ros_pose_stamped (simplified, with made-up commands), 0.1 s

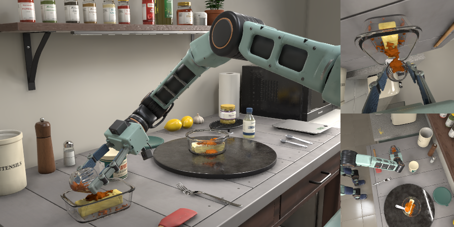R 655 82 89, 0 85 -53, -100 -1 0, 60. Camera -41 544 422, 66 -72 -21, -74 -67 -2
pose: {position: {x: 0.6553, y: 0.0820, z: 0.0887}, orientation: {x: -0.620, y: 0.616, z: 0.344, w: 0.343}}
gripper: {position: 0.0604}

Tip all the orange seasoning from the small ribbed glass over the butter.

pose: {position: {x: 0.6542, y: 0.0700, z: 0.0887}, orientation: {x: -0.601, y: 0.597, z: 0.376, w: 0.375}}
gripper: {position: 0.0498}
